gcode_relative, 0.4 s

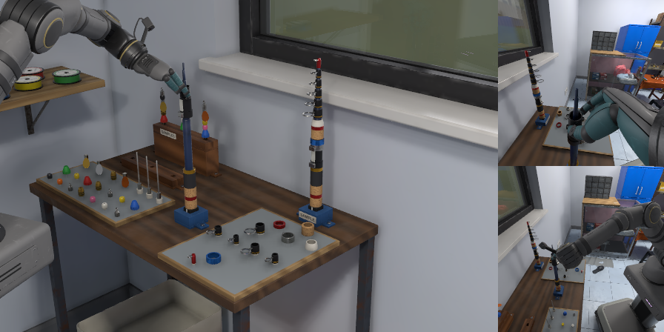R 589 -133 314, 53 -38 -76, -58 -81 0, 9, tips 13 23 104, 13 54 105, 5 37 53. Base. Camera -677 -905 748, 83 41 -38, 43 -90 -2

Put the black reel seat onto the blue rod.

G91 G1 X0.3 Y0.0 Z-78.8 A0.5 B0.0 C-0.5 S0.0
